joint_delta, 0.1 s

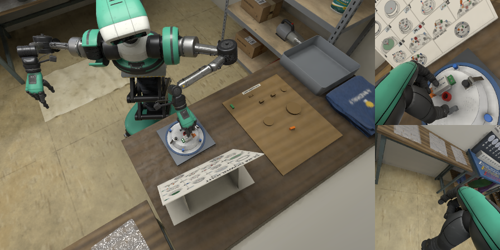R joints 122 105 -69 129 -85 87 -155, 395 -383 1014, 0 0 -100, 100 1 0, 55, tips 15 -1 125, 15 94 125, 6 43 74, -10 40 66, -22 39 60. L joints -43 112 63 127 61 -83 90, 520 265 880, 3 1 -100, -87 -49 -3, 26, tips 15 -18 124, 14 -74 125, 6 -43 74, -10 -40 66, -22 -39 60. Torso joints 134. Base. Camera 1056 301 1870, -50 -2 -87, 1 100 -3

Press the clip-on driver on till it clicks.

R500494502497499503503499t500500500i500500501m500500500r500500500l500500500 L491501493494505509497501t500500500i501498501m500500500r500500499l500500500 T499 B500500500
